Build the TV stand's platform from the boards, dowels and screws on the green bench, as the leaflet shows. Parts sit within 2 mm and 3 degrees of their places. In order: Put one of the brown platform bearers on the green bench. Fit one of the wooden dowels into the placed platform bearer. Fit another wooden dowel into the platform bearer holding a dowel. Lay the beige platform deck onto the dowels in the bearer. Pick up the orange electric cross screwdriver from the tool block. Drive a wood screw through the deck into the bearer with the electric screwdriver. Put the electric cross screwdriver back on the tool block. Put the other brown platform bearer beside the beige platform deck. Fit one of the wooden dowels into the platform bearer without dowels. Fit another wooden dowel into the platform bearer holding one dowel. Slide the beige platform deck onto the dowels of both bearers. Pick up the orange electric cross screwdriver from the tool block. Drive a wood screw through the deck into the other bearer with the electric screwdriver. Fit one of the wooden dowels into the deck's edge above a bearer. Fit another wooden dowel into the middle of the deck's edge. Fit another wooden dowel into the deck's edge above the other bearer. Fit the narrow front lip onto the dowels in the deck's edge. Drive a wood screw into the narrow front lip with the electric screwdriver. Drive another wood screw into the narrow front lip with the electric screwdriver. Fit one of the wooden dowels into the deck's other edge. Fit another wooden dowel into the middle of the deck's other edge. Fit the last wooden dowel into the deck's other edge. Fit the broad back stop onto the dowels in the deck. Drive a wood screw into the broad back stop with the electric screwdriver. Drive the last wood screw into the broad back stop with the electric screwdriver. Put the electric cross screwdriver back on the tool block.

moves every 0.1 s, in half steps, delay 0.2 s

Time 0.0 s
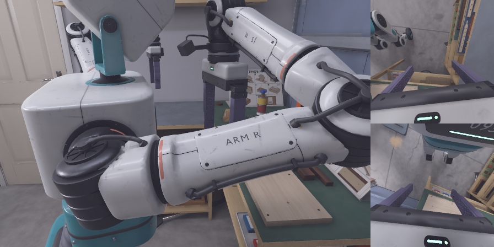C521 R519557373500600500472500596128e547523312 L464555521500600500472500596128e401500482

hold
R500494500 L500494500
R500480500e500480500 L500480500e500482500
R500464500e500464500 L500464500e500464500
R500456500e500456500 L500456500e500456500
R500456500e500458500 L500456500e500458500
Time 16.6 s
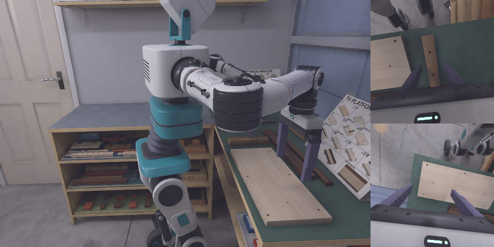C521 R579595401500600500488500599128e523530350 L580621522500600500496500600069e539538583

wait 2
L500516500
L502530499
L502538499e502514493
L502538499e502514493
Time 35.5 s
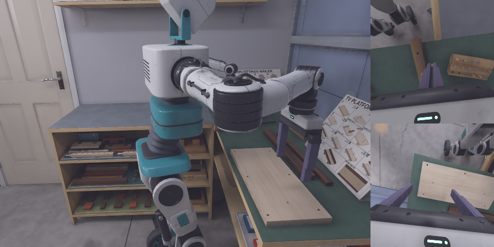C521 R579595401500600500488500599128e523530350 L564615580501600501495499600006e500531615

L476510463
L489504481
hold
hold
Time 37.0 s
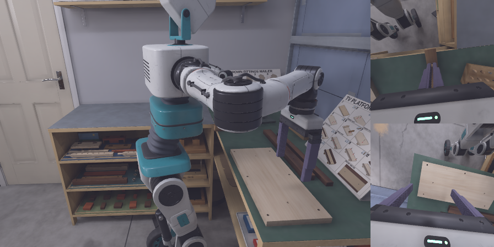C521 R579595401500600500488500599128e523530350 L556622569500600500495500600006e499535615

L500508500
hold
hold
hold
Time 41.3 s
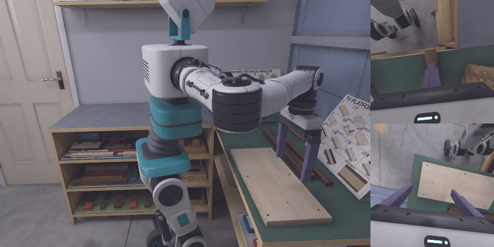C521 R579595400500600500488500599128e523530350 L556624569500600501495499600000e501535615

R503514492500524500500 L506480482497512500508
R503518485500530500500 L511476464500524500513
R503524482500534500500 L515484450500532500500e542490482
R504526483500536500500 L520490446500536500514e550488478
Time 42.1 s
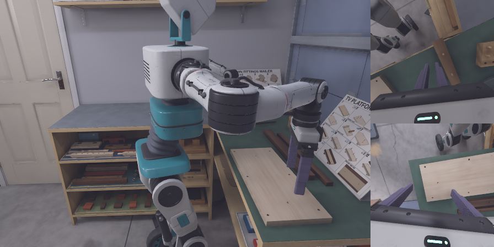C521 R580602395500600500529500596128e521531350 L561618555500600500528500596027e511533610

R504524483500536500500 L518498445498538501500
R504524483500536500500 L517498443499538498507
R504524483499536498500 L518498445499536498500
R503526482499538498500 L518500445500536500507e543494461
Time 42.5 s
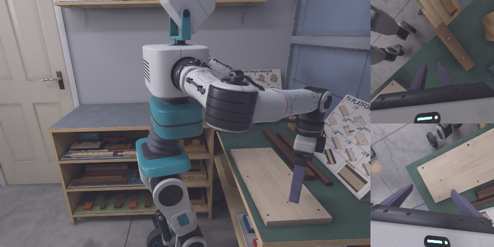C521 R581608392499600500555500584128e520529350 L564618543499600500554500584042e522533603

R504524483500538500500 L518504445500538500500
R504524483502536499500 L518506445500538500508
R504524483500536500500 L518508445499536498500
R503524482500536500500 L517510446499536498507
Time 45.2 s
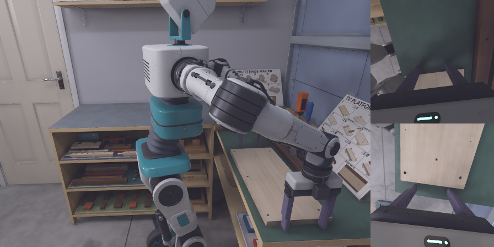C521 R584632379500600501600500505089e523530350 L577632504499600500600501505080e546543568

hold
hold
R499500508 L501500492
R499500517 L501500483
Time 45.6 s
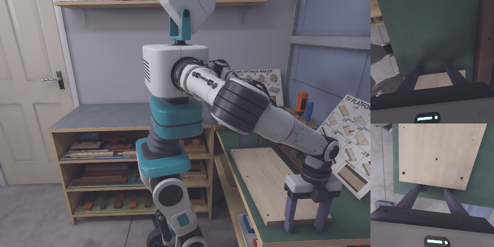C521 R584634379500600500600500505080e524530351 L577634504500600500600500505080e546544568

R499500520 L501500480
R499500520 L501500480
R499500527 L501500473
R499500535503500500500 L503500466
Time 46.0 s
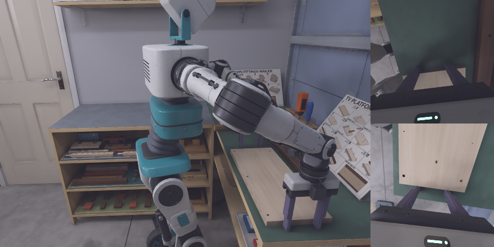C521 R583634381500600499600500505080e525530351 L577634502499600502600501505080e546544566

L501500465
hold
hold
R500484537 L500482463
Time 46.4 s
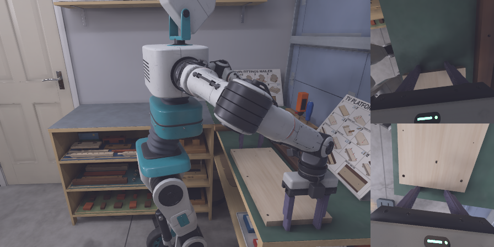C521 R583634381500600496600500505080e526531351 L577634502499600504600501505080e547544564

R500464537 L501464465
R501446538e482498494 L500444463
R498442541e480502496 L497436466e503466503
R499444548 L498438476e501466510
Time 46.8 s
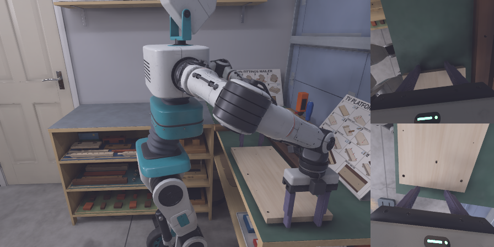C521 R583630381500600496600500504080e524530351 L578631502499600505600501505080e547543564

R500448561 L497442487e495468522
R494462579 L493458504
R493476593 L492470518
R493486599 L491482523
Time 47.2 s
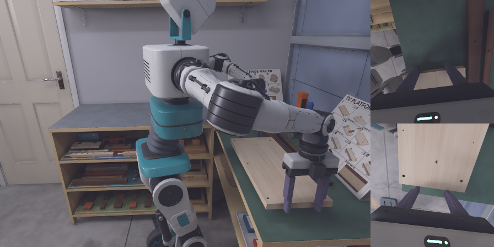C521 R583620385500600495600500504080e521530350 L577620506499600505600501505080e547536568

R491492600 L492488525
R491494600 L491490526
R492492602 L491490526
R491492600 L491490526
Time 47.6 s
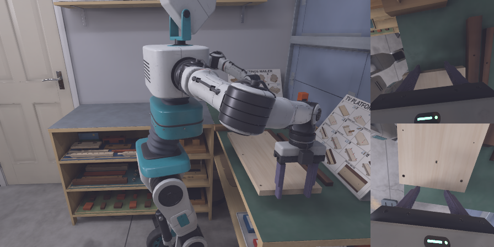C521 R581618398500600495600501504080e527531351 L575619519499600505600501505080e542534579

R491492600 L491490526e471494540
R491492600 L492490525e472490538
R491492600 L492490525
R490492599 L492490525
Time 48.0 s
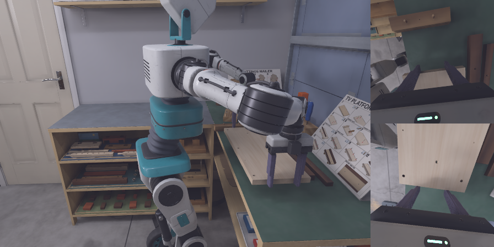C521 R579618412500600495600501505080e537533355 L574618533499600505600501505080e535533590

R491492600 L492488525
R491492600 L492490525
R491492600 L492492525
R491490600e556508544 L492492525
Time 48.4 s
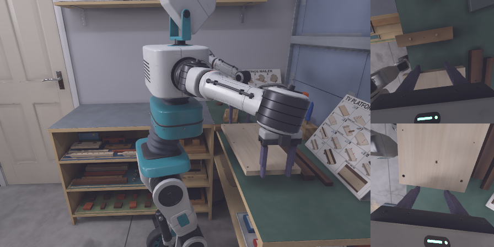C521 R578618426499600494600501505080e548536361 L572618547499600505600501505080e527533599

R491490600e555504545 L492490525
R493490599e553506549 L495490525
R491492600e553508555 L494492524
R491490600 L495492525
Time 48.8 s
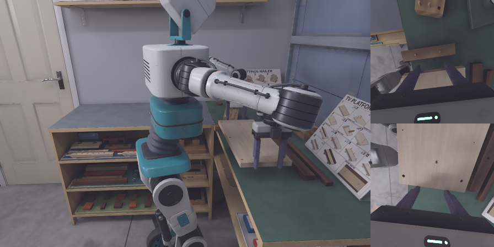C521 R576618440499600494600501505080e560538370 L570618561499600505600501505080e518532606

R493488599 L495492525
R493488599 L495492525
R493490599 L494492524e469494516
R491490600 L495492525e468492515
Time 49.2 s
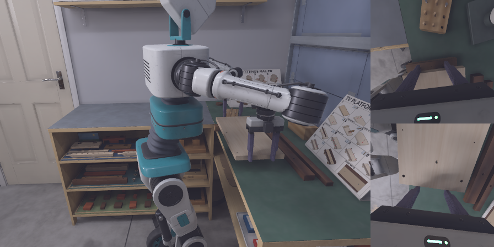C521 R574618453499600494600501505080e570540381 L568618574499600505600501505080e509532611

R491490597 L495494522e469496513
R493494587 L496498514
R496498575 L498502501
R497496558 L501500483
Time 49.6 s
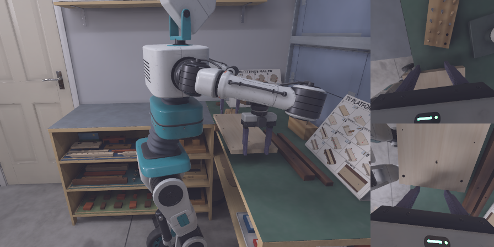C521 R572619466499600494600501505080e577542395 L566618588499600504600501505080e501531615

R498492544514502498500
hold
hold
hold
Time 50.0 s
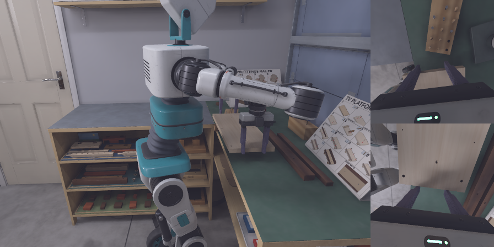C521 R571620471499600494600501505080e579544400 L566620592499600505600501505080e499532616

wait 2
R500492534513502497500 L504500459487500498500
R499496533512502495500 L506506458
R500496534 L504506459
R500496534 L506504461490500498500
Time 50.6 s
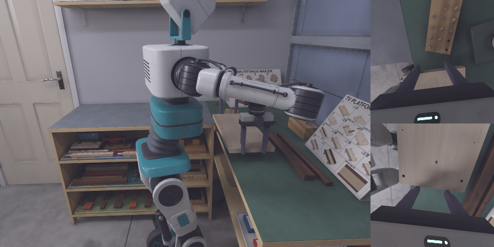C521 R571621470500600494600500504080e579544400 L566621591500600504600500505080e499532616

R502496536 L506502461
R500494534 L503502461
R500494534 L503502461
R500496534 L503502461
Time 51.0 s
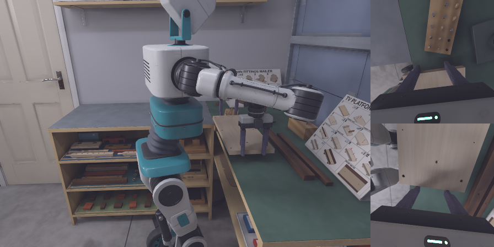C521 R571622470501600494600500504080e579545400 L566623591500600504600500505080e499533616

R502496536 L506502461
R502494536 L504504462
hold
hold
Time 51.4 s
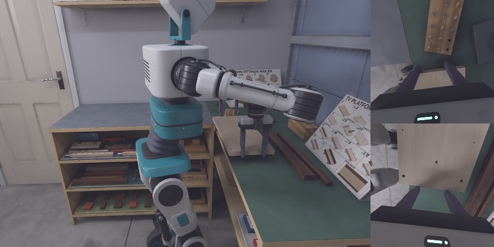C521 R571624470501600494600499504080e579545400 L566624591500600504600500505080e499534616

L504508462
L504512462
L504512462
R502492536 L504514462
R500496534 L506512461
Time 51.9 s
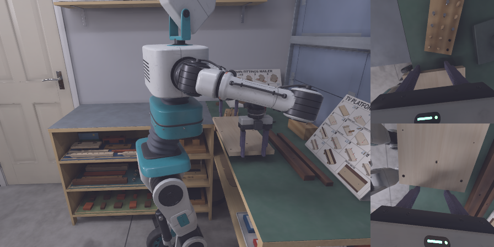C521 R571624470501600494600499504080e579545400 L566625591500600504600500505080e499534615

R500502534 L504508459
R502510533 L504502459
R502514533 L503500458
R502516533 L504498459
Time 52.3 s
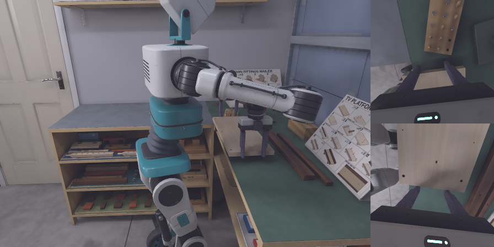C521 R571625470501600494600499504080e579546400 L566625591500600504600500505080e500534615

R502516533 L504496459
R502512533 L504496459
R502506533 L504498459
R502500533 L503498461487500498500
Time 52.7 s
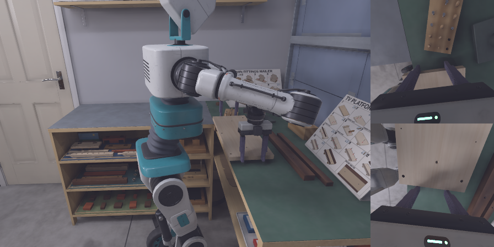C521 R571630470501600494600499504080e578549400 L566623591500600505600500504080e500534615

R500496531 L503500463
R501492520 L503500476
R502490509 L502500487
R503490497 L502500499
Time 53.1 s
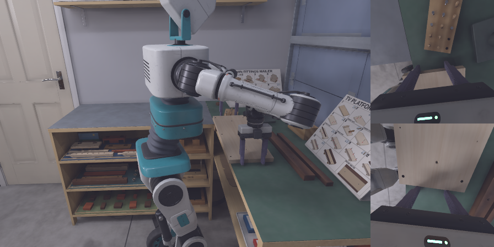C521 R571633469501600494600499504080e578550400 L566623590500600505600500504080e500533615

R502490490 L501498507493500498489
R501482489 L499484508
R502468493 L500468503497500500470
R503452485 L501460489e501482502
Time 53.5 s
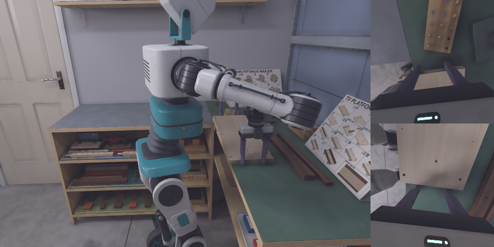C521 R572631468501600499600499504080e576549396 L566623591501600500600499504080e498534616

R504446470 L500464476500500500471e507482499
R507450444 L501478462e513490497
R509458418 L502492453500500500486e522498495
R510462407 L501500449e525500492
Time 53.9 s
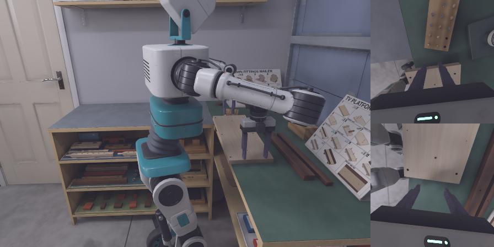C521 R572622465501600500600499504080e575544391 L566615589501600499600499504036e497531616

R511462406 L502502448500500500487e526500491
R511462406498500501500 L502502451
R510462407 L501502452500500500492
R508462406 L502506459
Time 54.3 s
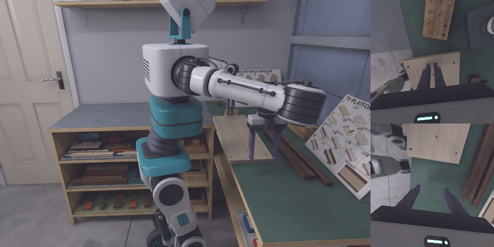C521 R574613446502600500600498504080e562536372 L567614578501600499600499504008e502530614

R510460404498500501500 L501512467
R511460406 L500520482
R513462407 L500524494
R511464411e427500473 L500520500
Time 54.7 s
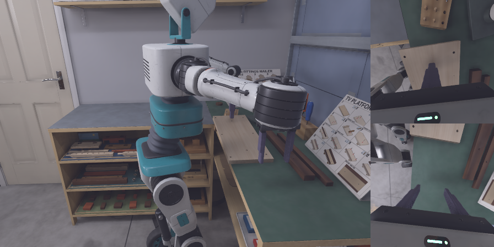C521 R577604425501600500600499504080e543532358 L567616569501600500600499504000e507531612

R507468420e439504481 L500516500e503502497
R506476439 L500516500
R507484462498500501500 L500522500498500501500
R506494482 L500528500
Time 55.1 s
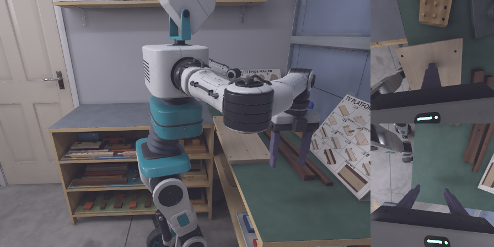C521 R579596406501600500600499504080e527531351 L567619568501600500600499504000e508533612

L499532498
R503500500500500500500 L499536498
L499540498
R503500503
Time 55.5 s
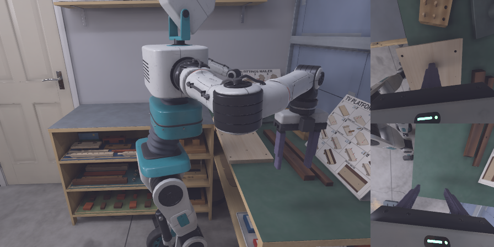C521 R579594400500600500600500504080e524530351 L567620568501600500600499504000e509533612

hold
hold
hold
hold
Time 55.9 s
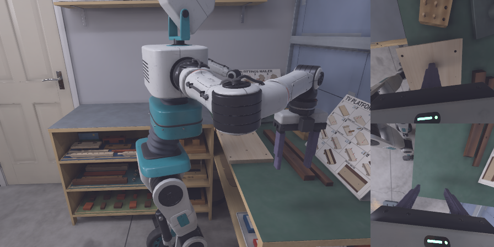C521 R579594400501600500600499504080e523530350 L567621569501600501600499505000e509533611

R505500503
R510500505
hold
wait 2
L499520498
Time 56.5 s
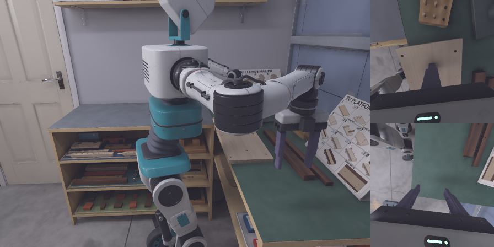C521 R580594401501600500600499504080e524531351 L567621569501600501600499505000e509533611

L496500501496500501510
L476482515496500501509
L452466533497500500520
L430466550
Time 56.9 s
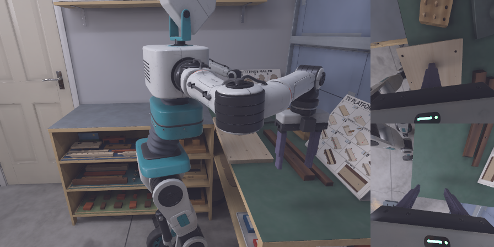C521 R580595401500600500600500504080e524531351 L566620569500600500600500504000e509533611

L419480559499500498523
L414492563500500500500
L412498563501500502518
L412502563
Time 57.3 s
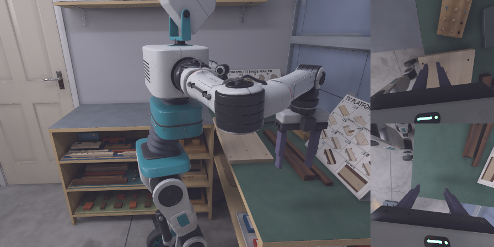C521 R580594401500600500600500504080e524531351 L551614580501600499600499505033e490531618

L414506563500500503510
L417510560
L425512554501500502505
L443512541
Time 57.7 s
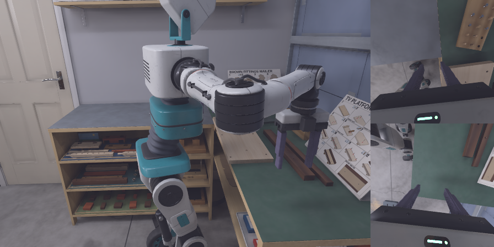C521 R580594401500600500600500504080e524531351 L532615594501600499600499505055e465532619

L463508527
L482504513
L495502504
hold
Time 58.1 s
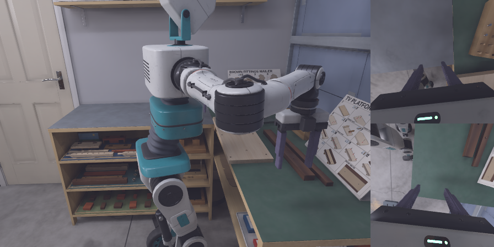C521 R580594401500600500600500504080e524531351 L521617602500600500600500505060e449532616

hold
B500500502
B500500509
B500500518
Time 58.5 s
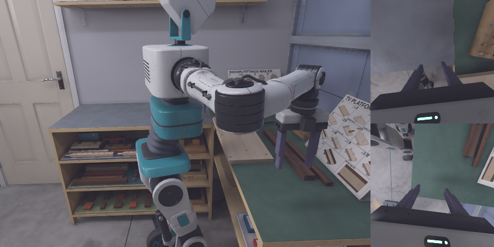C521 R580594401500600500600500504080e524531351 L520617602500600500600500505060e448532616

B500500527
R500500503 L498500501 B500500536
B500500544
L498500501 B500500552
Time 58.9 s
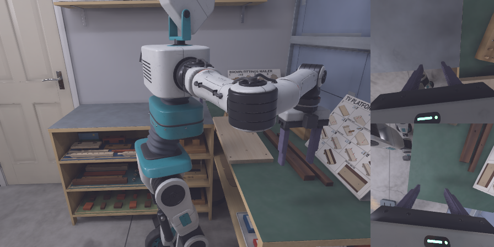C521 R585594408500600500599500510080e531531353 L513617604500600500599500511060e442532614

B500500559
R501500502 B500500565
B500500570
B500500574
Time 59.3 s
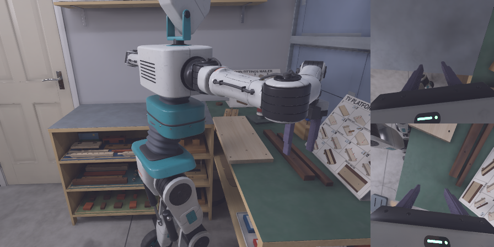C521 R596594427500600500596500527080e550531363 L492617608500600500596500527060e421532607

B500500578
L497500500 B500500580
B500500581
B500500580
